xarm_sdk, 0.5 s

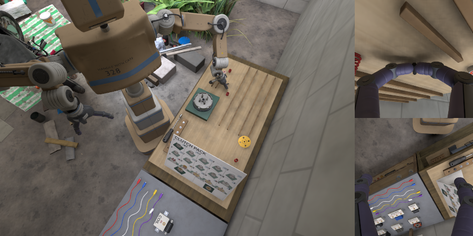R 340 -227 1274, 0 0 -100, 0 100 0, 126, tips 0 -74 146, 0 74 147. L 272 607 859, 12 46 -88, -97 25 0, 2, tips 0 10 129, 0 -8 130. Base. Camera 755 -20 1961, -36 16 -92, 48 88 -4
right.set_servo_cartesian([340.0, -227.3, 1273.9, -180.0, -0.1, 180.0])
right.set_gripper_position(850)
right.move_thumb(0.0, -74.4, 146.1)
right.move_index(0.0, 73.6, 146.7)
left.set_servo_cartesian([272.3, 607.2, 859.2, 179.9, 28.2, -104.7])
left.set_gripper_position(12)
left.move_thumb(0.0, 10.0, 129.4)
left.move_index(0.0, -8.4, 130.3)
base.move(0.0, 0.0, 0.0)

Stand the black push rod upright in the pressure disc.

right.set_servo_cartesian([339.9, -227.5, 1273.9, -180.0, -0.1, 180.0])
left.set_servo_cartesian([271.8, 607.4, 892.7, 179.8, 28.3, -104.7])
left.set_gripper_position(0)
left.move_thumb(0.0, 8.2, 128.3)
left.move_index(0.0, -5.1, 128.3)
